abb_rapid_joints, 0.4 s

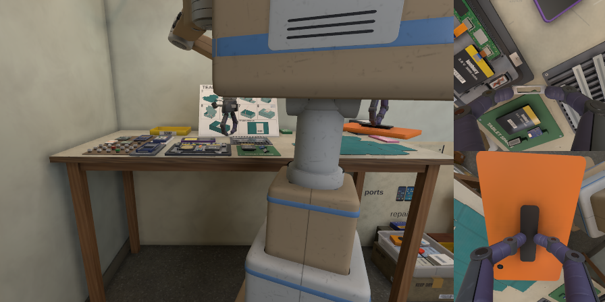R joints 111 19 -116 117 -64 9 36, 333 -165 938, 0 0 -100, -87 50 0, 10, tips 0 -13 144, 0 14 145. L joints 93 52 -115 104 -68 -4 -43, 355 362 848, -1 0 -100, 100 -7 -1, 41, tips 0 28 131, 0 -29 132. Torso joints 524. Base. Camera -551 -9 1029, 89 38 -25, 39 -92 1
T_ROB_R: MoveAbsJ [111.4,18.6,-116.1,116.8,-64.3,8.5,35.8], vmax, fine, tool0;
T_ROB_R: g_MoveTo 9.9;
T_ROB_R: Set_thumb [0.0,-12.7,143.6];
T_ROB_R: Set_index [0.0,13.8,144.9];
T_ROB_L: MoveAbsJ [93.2,51.7,-114.5,104.0,-67.6,-3.8,-42.7], vmax, fine, tool0;
T_ROB_L: g_MoveTo 40.5;
T_ROB_L: Set_thumb [0.0,28.5,130.7];
T_ROB_L: Set_index [0.0,-28.7,131.5];
Set_torso [524.2];
Set_base [0.0,0.0,0.0];

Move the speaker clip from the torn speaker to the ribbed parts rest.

T_ROB_R: MoveAbsJ [111.5,18.6,-116.0,116.9,-64.4,8.6,35.9], vmax, fine, tool0;
T_ROB_R: g_MoveTo 0.0;
T_ROB_R: Set_thumb [0.0,22.9,118.8];
T_ROB_R: Set_index [0.0,-34.8,103.2];
T_ROB_L: MoveAbsJ [93.8,44.6,-116.1,90.1,-66.1,2.2,-66.2], vmax, fine, tool0;
T_ROB_L: g_MoveTo 25.7;
T_ROB_L: Set_thumb [0.0,17.5,125.8];
T_ROB_L: Set_index [0.0,-11.5,123.6];
Set_base [0.0,-0.1,0.0];
